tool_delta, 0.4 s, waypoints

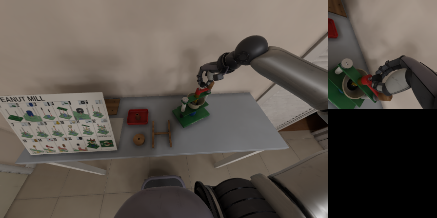R 170 320 371, 1 100 -1, -48 1 88, 14, tips 13 24 104, 20 51 105, 5 52 105, -8 36 46. Base. Head -4 54. Camera 572, 0 81 59, 100 0 0

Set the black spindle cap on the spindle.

R497510507499500503486t501513496i499493498m500493497r500500500 B500500500
